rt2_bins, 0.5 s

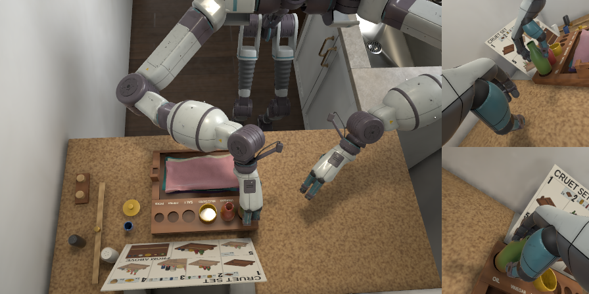R 770 -163 126, 1 2 -100, 100 1 1, 45, tips 21 28 153, 30 93 154, 6 94 154. L 710 41 132, 23 -19 -95, -72 62 -30, 40, tips 21 -28 153, 30 -88 155, 6 -88 154. Base. Camera 1051 -296 1214, -41 4 -91, 2 100 3

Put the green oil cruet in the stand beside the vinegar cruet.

0 130 130 123 128 128 128 190 129 128 129 128 128 128 128 129 129 128 128 128 128 128 128 170 128 128 128 128 128 128 128 128 128 128 128 128
